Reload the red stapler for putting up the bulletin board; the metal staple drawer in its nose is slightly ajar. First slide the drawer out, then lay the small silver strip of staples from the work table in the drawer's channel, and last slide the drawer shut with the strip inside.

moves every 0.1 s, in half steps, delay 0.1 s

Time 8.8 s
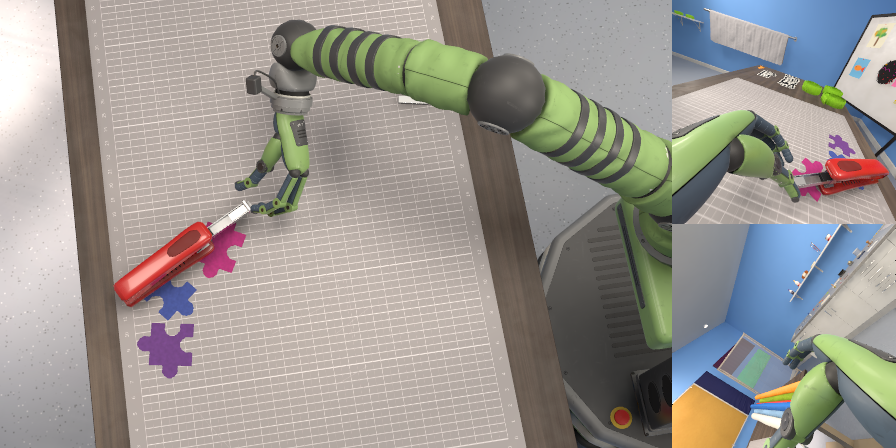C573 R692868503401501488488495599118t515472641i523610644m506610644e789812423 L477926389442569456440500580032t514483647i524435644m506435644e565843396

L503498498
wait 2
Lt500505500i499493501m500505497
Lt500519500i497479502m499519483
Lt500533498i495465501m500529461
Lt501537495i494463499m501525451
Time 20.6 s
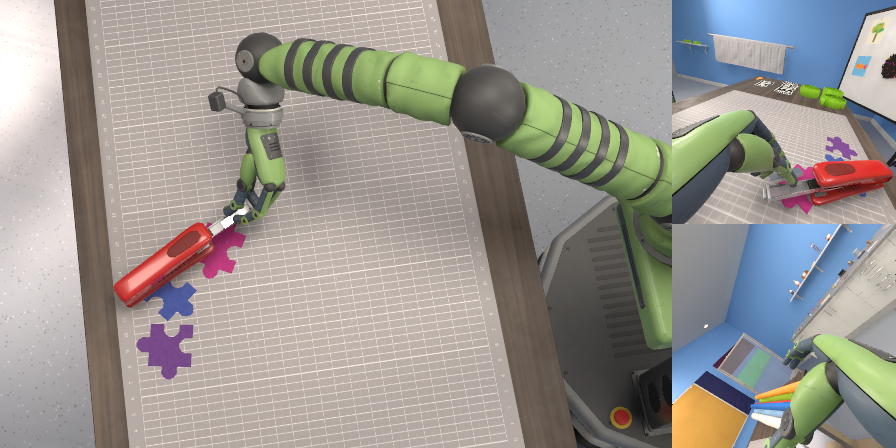C573 R692868502401501488488495599118t515472641i523610644m506610644e789812423 L470926382454576454438510578000t517466646i515447644m507466574e560850396

hold
L497504500502502496500
L488510501505506494500
L486516501507508492500
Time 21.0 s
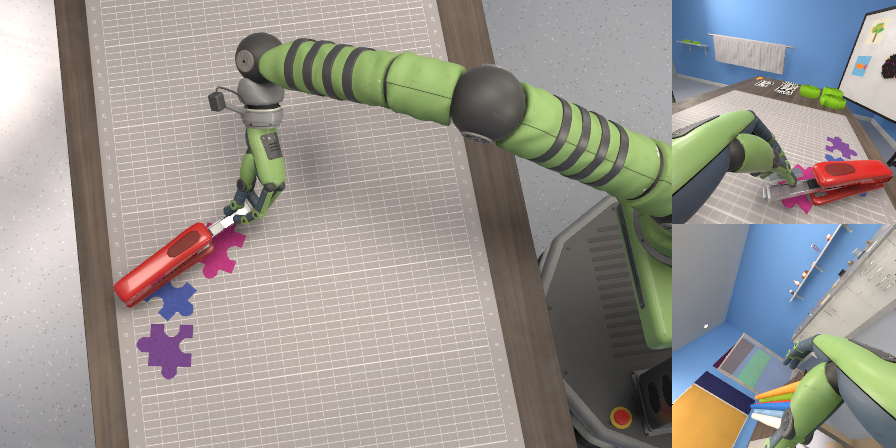C573 R692868502401501488488495599118t515472641i523610644m506610644e789812423 L470926382455577455439510579000t516466646i515447644m507466574e560851396

L486516501505506494500
L493512500
L497510500502502499500
L502508499
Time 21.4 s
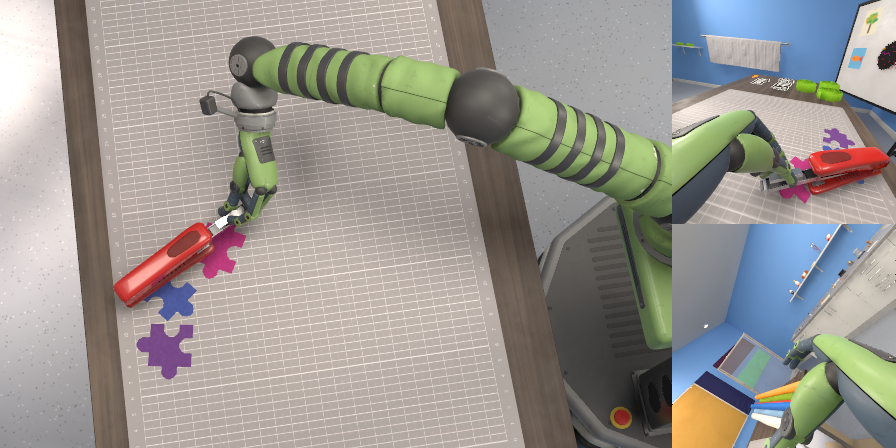C573 R692868502401501488488495599118t515472641i523610644m506610644e789812423 L467930383456580458442510581000t516466646i515447644m507466574e558853395

L503504498
L505502496
L504500495
L504500495
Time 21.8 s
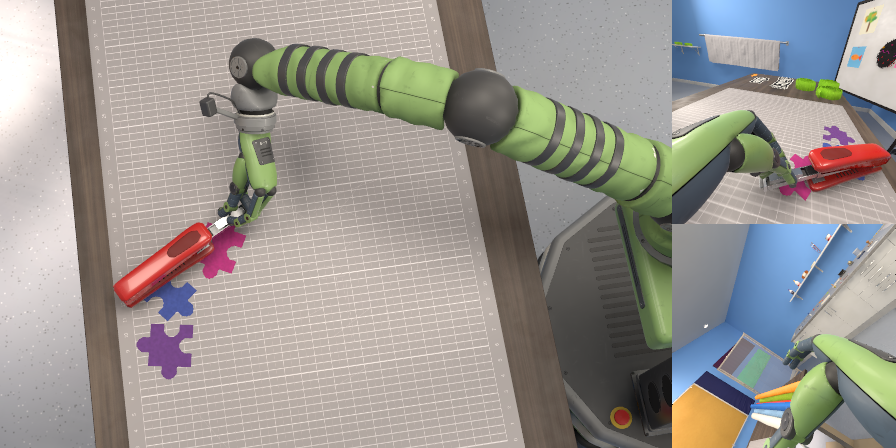C573 R692868502401501488488495599118t515472641i523610644m506610644e789812423 L467931383456580459442510581000t516466646i515447644m507466574e558853395

L504498495t499498500i501503499
L505498496t499499500i500501500m500500499
Lt500501500i500499500m500500499
Lt500502500i500498500m500500499
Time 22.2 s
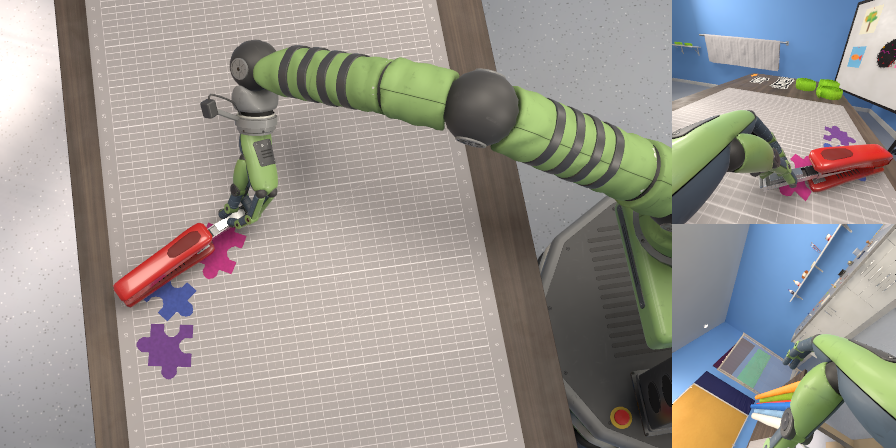C573 R692868502401501488488495599118t515472641i523610644m506610644e789812423 L467931382456580459442510581000t517466646i515447644m507466574e558853395

Lt500503500i500498500m501500500
Lt499503500i500497500m501500500
Lt499507501i500496500m500500501
Lt498507500i500497500m500500503
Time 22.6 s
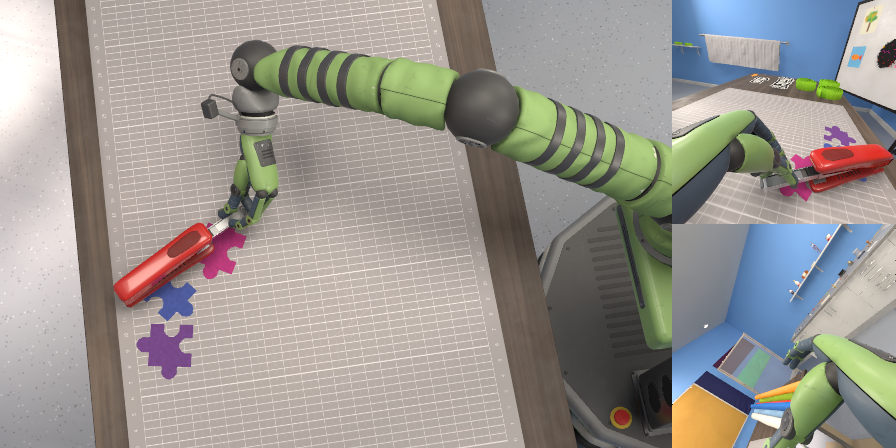C573 R692868502401501488488495599118t515472641i523610644m506610644e789812423 L468931382456580459442510581000t518468646i515444644m507466574e558853395

Lt498507500
Lm500500503
Lt498503499m500500504
hold
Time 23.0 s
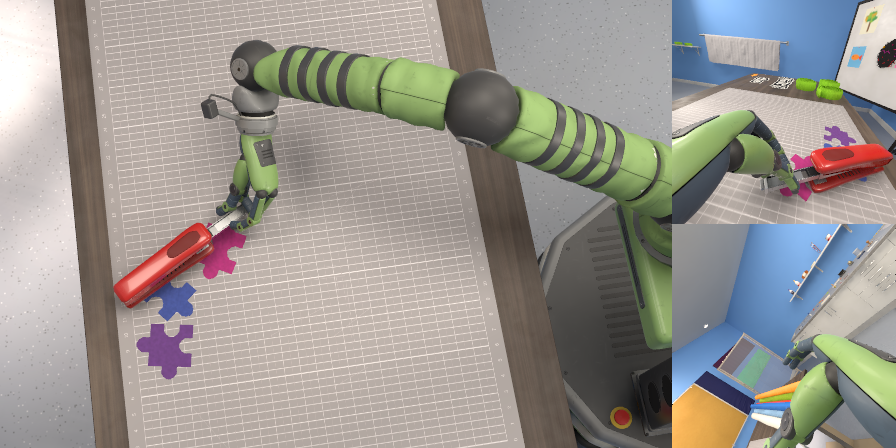C573 R692868502401501488488495599118t515472641i523610644m506610644e789812423 L468931382456580459442510581005t517475647i515442644m507467577e558853395

Lm500500504
Lm500499504
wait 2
Lm499499503
L504494499500500503500t499503499
L512486503496498508500
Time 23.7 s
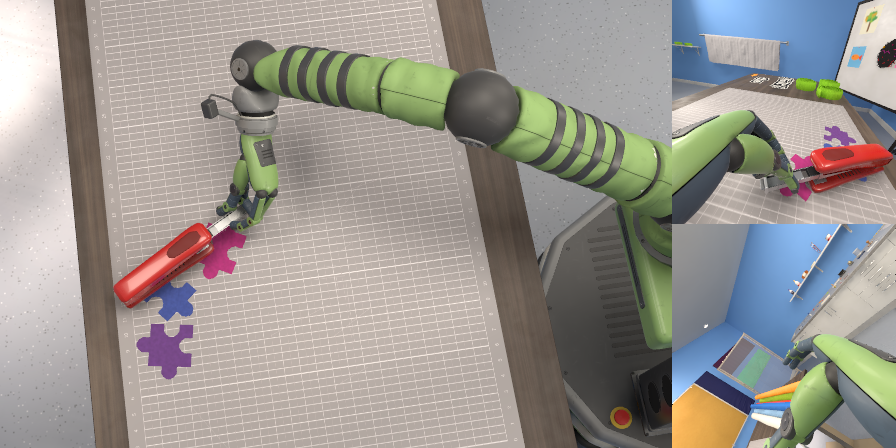C573 R692868502401501488488495599118t515472641i523610644m506610644e789812423 L468931382456580459442510581004t517473646i515441644m506467580e558853395

L530478510495496514500
L553480518495496521500e529454496
L571490525498498524500e538446494
L573508526498500524500
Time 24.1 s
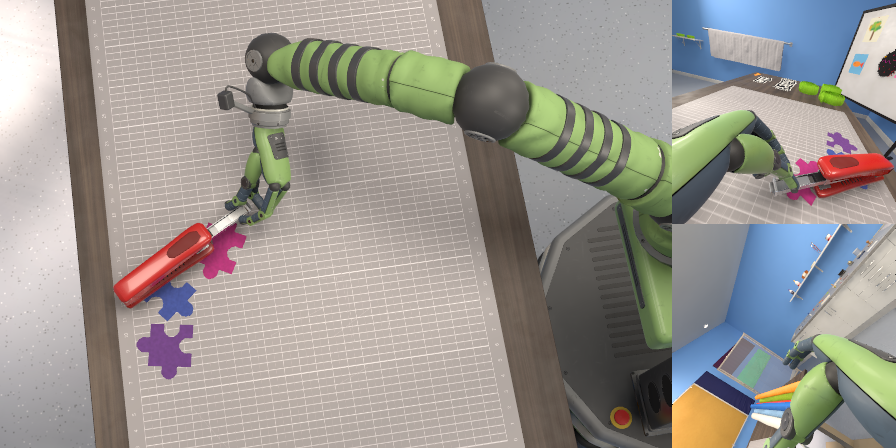C573 R692868502401501488488495599118t515472641i523610644m506610644e789812423 L474928385448573456440506580004t517473646i515441644m506467581e563846395

L563522521500500520500
L543532515499500513500
L526530508499500508500
Lm501500501
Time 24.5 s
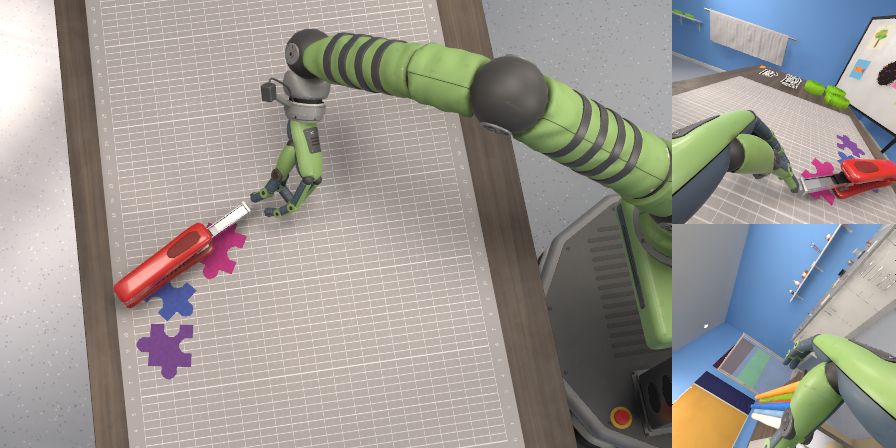C573 R692868502401501488488495599118t515472641i523610644m506610644e789812423 L482932388441567455440501580004t517473646i515441644m506467581e566843396

L506506498
hold
Lt498504499
L502498499
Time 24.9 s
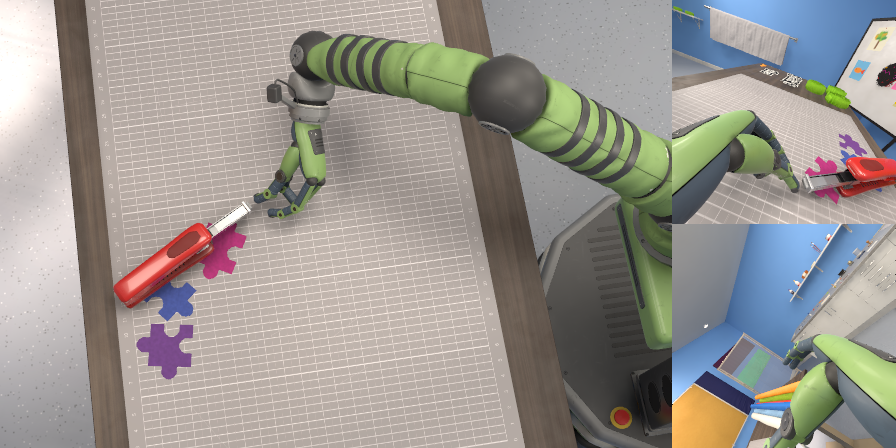C573 R692868502401501488488495599118t515472641i523610644m506610644e789812422 L483934388441567455440500580004t517473646i515441644m506467581e566843396

L499498496
L493500490
L484500482503500500500
L475500476m500499501
L467498472t499504499
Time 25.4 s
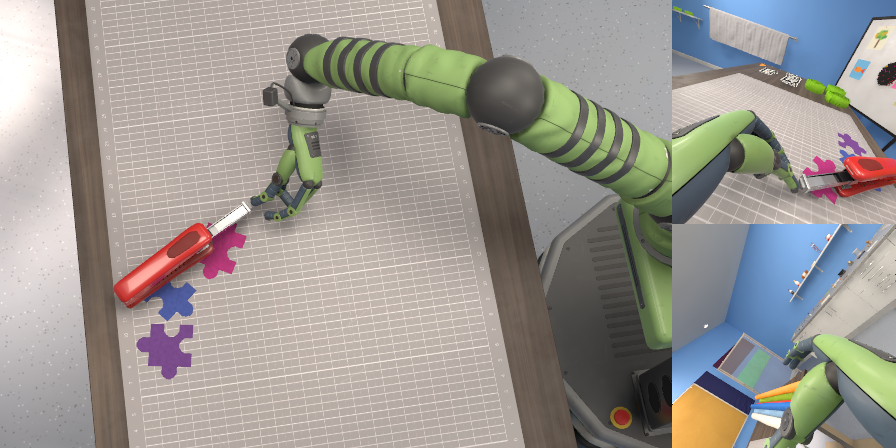C573 R692868502401501488488495599118t515472641i523610644m506610644e789812423 L480934386441567456440500580004t517473646i515441644m506467581e565844395

L462498468
L459498468t498505499
L460498465t498506499m500500502
L460496465
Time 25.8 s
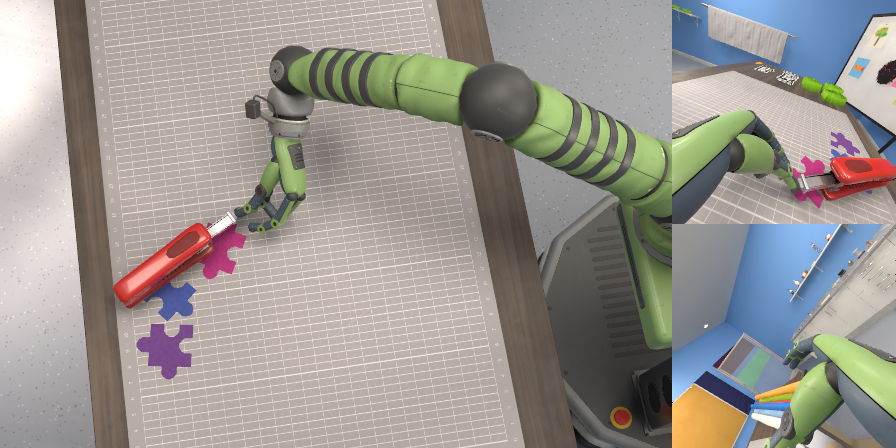C573 R692868502401501488488495599118t515472641i523610644m506610644e789812423 L473934381441567456440500580005t517473646i515441644m506466582e562847394

L461496467t498506498
L463496470t497506498
L471498474t497507498
L477498479t497508498
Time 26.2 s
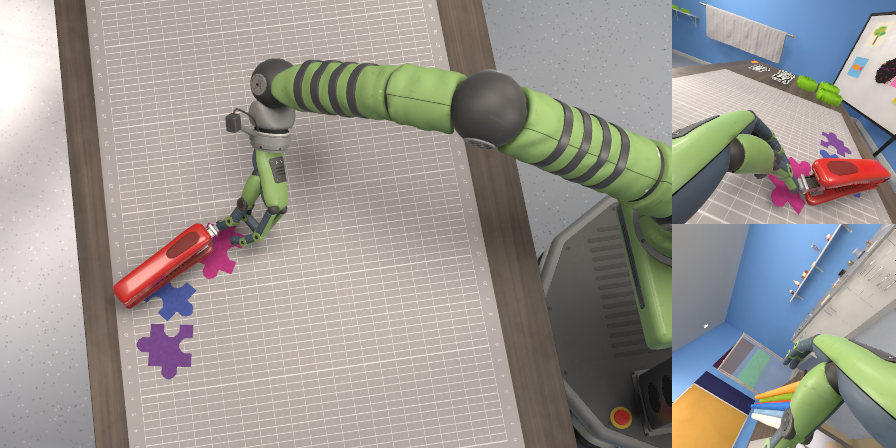C573 R692868502401501488488495599118t515472641i523610644m506610644e789812423 L467934377441567456440500580005t516474646i515441644m506467582e560850393

L484496485
L489496488t497508498
Lt499506498
L499498496t500503498
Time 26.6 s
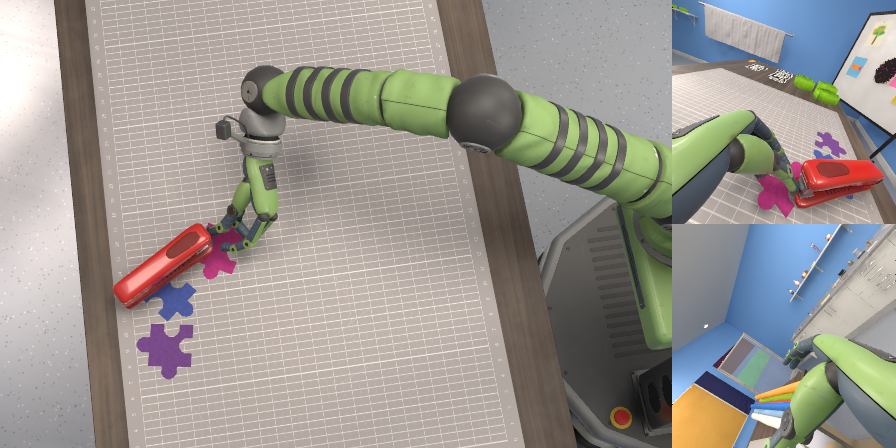C573 R692868502401501488488495599118t515472641i523610644m506610644e789812422 L464934374441567456440500580006t515475646i515441644m506467582e559852393

Lm499499502
hold
Lt499507498
Lt499508498
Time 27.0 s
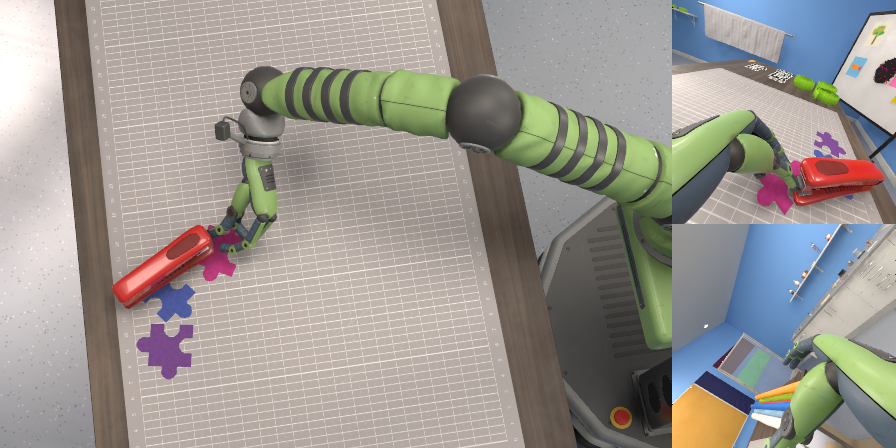C573 R692868502401501488488495599118t515472641i523610644m506610644e789812422 L464934374441567456440500580003t517472646i515441644m505466583e559852393

L506494501t498510498i500499500
L518486511498502501500t498518498i500494500
L533472525t497526497i499489500
L552454541497502502500t499523497i499485500
L561438549498500504500t500517497i500485500
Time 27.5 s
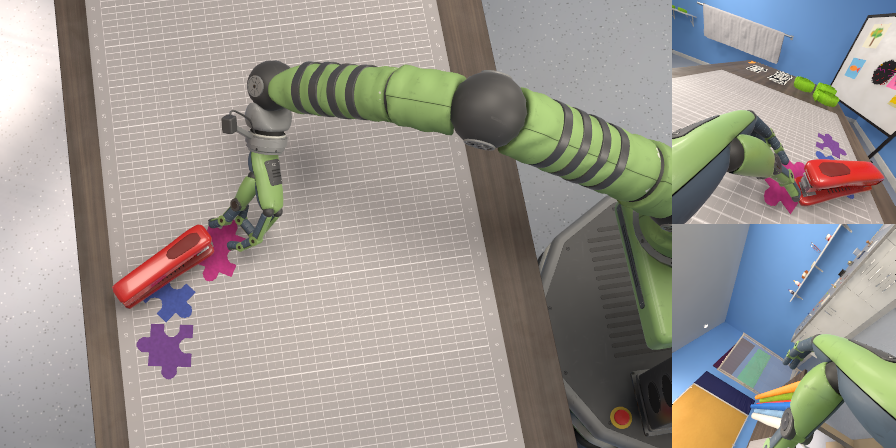C573 R692868502401501488488495599118t515472641i523610644m506610644e789812422 L468930378440566456441500581026t515489646i515430644m505466584e562847393

L562434551498500504500
L556438546498500504500t500506498m500500499
L543454535i500499500
L529468523498500501500m501500498
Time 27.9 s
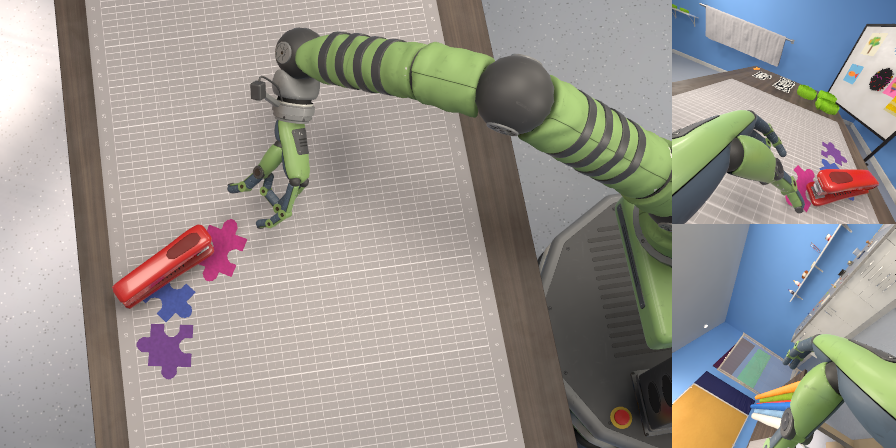C573 R692868502401501488488495599118t515472641i523610644m506610644e789812423 L477920386438564455441500581036t516494646i515420644m505466584e569839395

Lt499504499
L507492502
hold
Lm500500499
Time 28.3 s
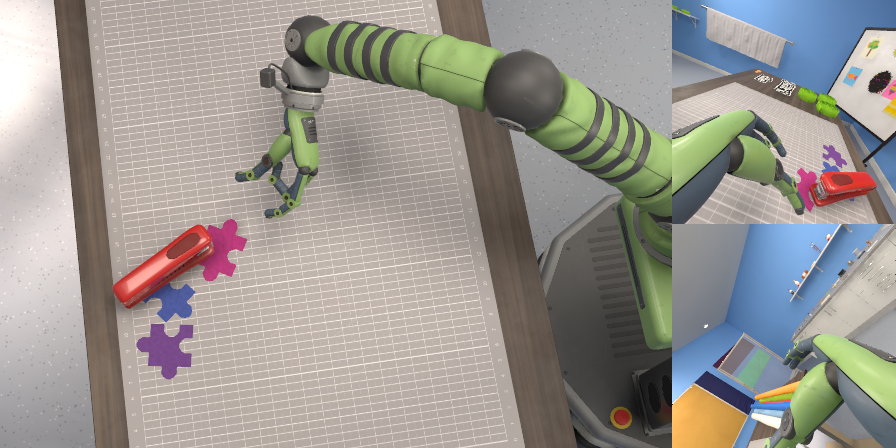C573 R692868502401501488488495599118t515472641i523610644m506610644e789812423 L479918388438564455441500581038t516496646i515420644m506466583e570838395

Lt499502500m500501498
hold
hold
hold
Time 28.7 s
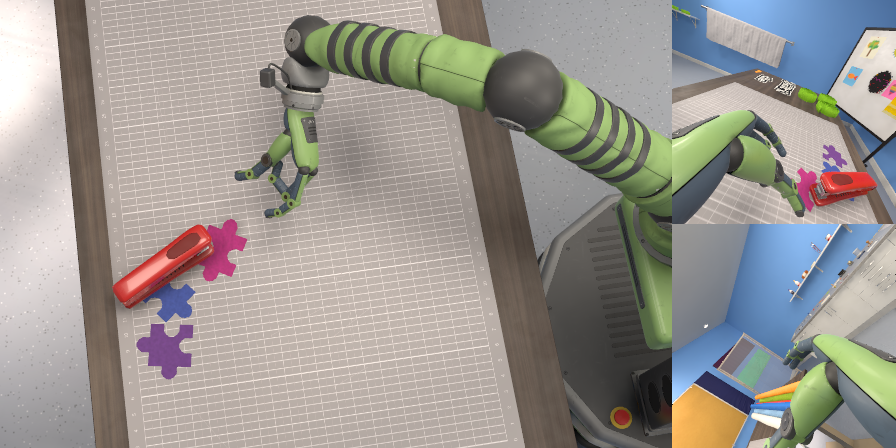C573 R692868502401501488488495599118t515472641i523610644m506610644e789812423 L479918388438564455441500581039t515498645i515420644m506467582e570838395

hold
L503496498
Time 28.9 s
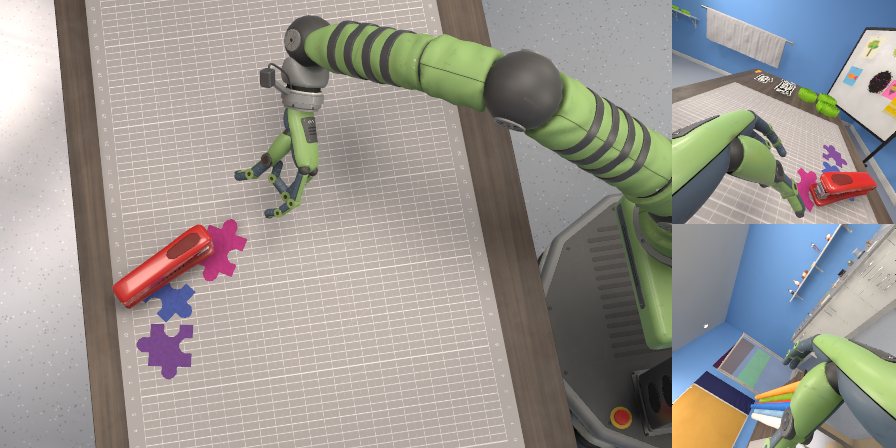C573 R692868502401501488488495599118t515472641i523610644m506610644e789812423 L479918388438564455441500581039t515498646i515420644m506467582e570838395

done
